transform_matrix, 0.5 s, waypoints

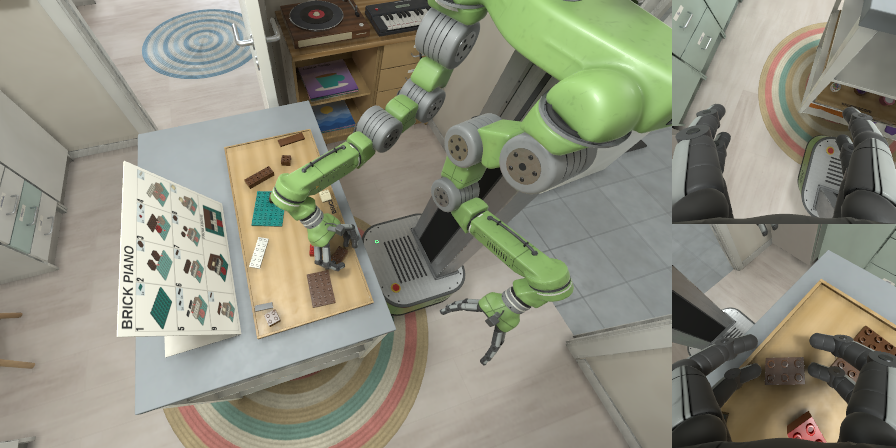R 419 137 41, -43 48 -77, 75 66 0, 52, tips 18 -34 134, 18 34 134, -18 34 134, -18 -34 134. L 168 422 -10, 52 16 -84, 27 -96 -2, 126, tips 18 74 147, 18 -74 147, -18 -74 147, -18 74 147. Base. Camera 547 442 835, -15 -46 -88, -96 29 1
right matrix: -0.505 0.750 -0.426 0.419 0.575 0.661 0.482 0.137 0.644 -0.002 -0.765 0.041; gripper: 0.052; thumb: 0.018 -0.034 0.134; index: 0.018 0.034 0.134; middle: -0.018 0.034 0.134; ring: -0.018 -0.034 0.134
left matrix: 0.807 0.274 0.524 0.168 0.221 -0.962 0.163 0.422 0.548 -0.015 -0.836 -0.010; gripper: 0.126; thumb: 0.018 0.074 0.147; index: 0.018 -0.074 0.147; middle: -0.018 -0.074 0.147; ring: -0.018 0.074 0.147
base: 0.000 0.000 0.000

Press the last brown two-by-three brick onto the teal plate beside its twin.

right matrix: -0.506 0.751 -0.424 0.419 0.575 0.660 0.483 0.137 0.643 0.000 -0.766 0.037; gripper: 0.038; thumb: 0.018 -0.029 0.131; index: 0.018 0.026 0.131; middle: -0.018 0.026 0.131; ring: -0.018 -0.027 0.130
left matrix: 0.806 0.274 0.524 0.168 0.221 -0.961 0.164 0.422 0.549 -0.017 -0.836 -0.010
